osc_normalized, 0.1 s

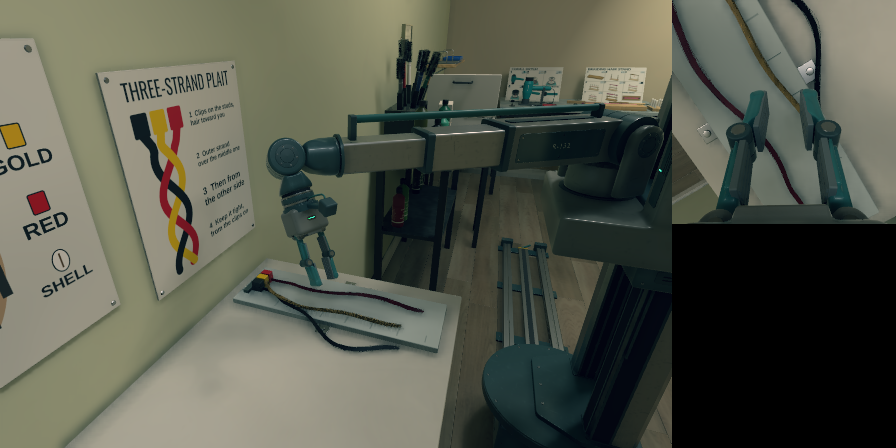R 570 505 871, -41 24 -88, 48 88 1, 26. Base. Camera 314 1060 1271, 34 -83 -43, -93 -37 -2

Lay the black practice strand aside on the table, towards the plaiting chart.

[-0.110, 0.072, -0.028, -0.009, -0.130, 0.252, 0.54, 0.000, 0.000, 0.000]
